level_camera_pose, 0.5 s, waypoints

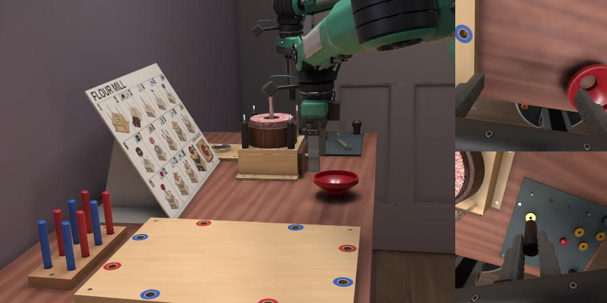R 165 244 1614, 0 100 1, -26 -1 97, 16. L 162 327 1125, 0 100 0, 25 0 97, 110. Base. Camera 1253, -1 26 96, 100 6 0
R541561653500600501474499597016 L540582531500600500525500597110 B500500500

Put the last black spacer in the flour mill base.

R541555626501600500468500595000
